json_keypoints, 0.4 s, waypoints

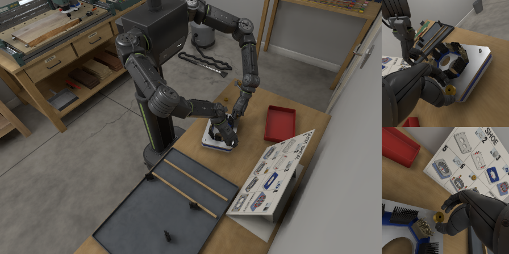R 543 -110 915, 0 0 -100, 99 -12 0, 31, tips 13 18 104, 20 62 105, 6 61 106, -8 33 55, -18 33 50. L 480 74 914, 0 2 -100, -2 100 2, 28, tips 12 -19 105, 20 -59 105, 5 -60 105, -8 -34 55, -18 -33 50. Base. Camera 823 -736 1873, -41 48 -78, 80 59 -5
{"right": {"points": [543.6, -109.7, 1035.1, 517.9, -106.7, 915.2, 568.5, -112.9, 915.0], "thumb": [12.5, 17.7, 103.9], "index": [19.6, 61.6, 105.0], "middle": [5.6, 61.0, 105.6], "ring": [-8.3, 33.3, 55.4], "little": [-18.1, 32.6, 49.7]}, "left": {"points": [479.3, 71.8, 1033.9, 479.4, 98.5, 914.4, 480.2, 50.3, 913.4], "thumb": [12.5, -18.6, 104.8], "index": [19.9, -59.3, 105.2], "middle": [4.9, -59.7, 105.0], "ring": [-8.0, -33.8, 55.2], "little": [-17.6, -33.1, 49.5]}, "base": [0.0, 0.0, 0.000]}

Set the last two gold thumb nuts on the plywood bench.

{"right": {"points": [542.8, -109.2, 1026.4, 523.1, -106.4, 906.4, 562.9, -112.0, 906.5], "thumb": [12.6, 22.8, 104.8], "index": [19.6, 55.0, 105.6], "middle": [5.6, 53.5, 105.6], "ring": [-8.3, 33.3, 55.5]}, "left": {"points": [478.7, 71.1, 1025.4, 479.4, 86.1, 905.7, 479.4, 60.7, 905.2], "thumb": [12.5, -25.0, 104.8], "index": [19.9, -53.2, 105.2], "middle": [4.9, -53.6, 105.0], "ring": [-8.0, -33.7, 54.9], "little": [-17.3, -33.1, 49.8]}, "base": [0.0, -0.1, 0.000]}
